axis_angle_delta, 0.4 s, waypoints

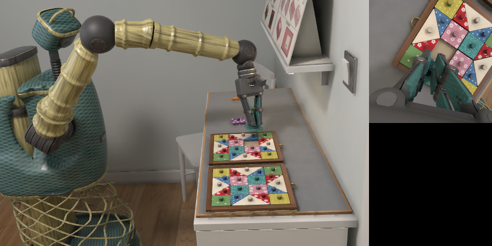R 862 -242 84, 13 -30 -94, -93 -37 -1, 11. Base. Camera 904 -1588 629, -19 91 -37, 98 17 -9

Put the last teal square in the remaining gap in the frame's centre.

position: -0.9 -4.9 -0.9; rotation: -0.02 0.01 -1.00 14.9; gripper: 0.0
base: 0.0 0.0 0.0
